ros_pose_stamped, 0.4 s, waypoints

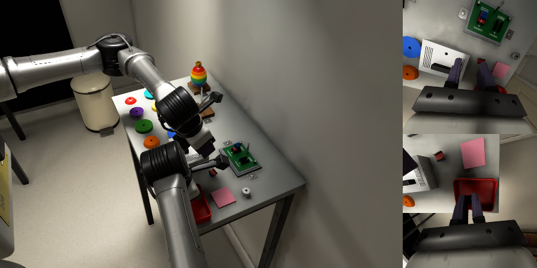R 450 -140 72, 32 17 -93, 4 -99 -17, 12. L 535 -33 90, 38 8 -92, 19 -98 0, 34. Base. Camera 299 -545 684, 30 65 -70, 91 -42 -1
right_pose: {position: {x: 0.4500, y: -0.1399, z: 0.0723}, orientation: {x: -0.983, y: -0.005, z: -0.163, w: 0.085}}
right_gripper: {position: 0.0117}
left_pose: {position: {x: 0.5352, y: -0.0330, z: 0.0898}, orientation: {x: -0.976, y: -0.094, z: -0.196, w: 0.021}}
left_gripper: {position: 0.0340}
base: {forward: 0.0000, left: 0.0000, turn_left: 0.000}

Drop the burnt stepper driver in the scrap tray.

right_pose: {position: {x: 0.4462, y: -0.1408, z: 0.0671}, orientation: {x: -0.982, y: -0.006, z: -0.164, w: 0.088}}
right_gripper: {position: 0.0000}
left_pose: {position: {x: 0.5576, y: -0.0668, z: 0.0678}, orientation: {x: -0.976, y: -0.094, z: -0.198, w: 0.020}}
base: {forward: 0.0001, left: 0.0000, turn_left: 0.000}
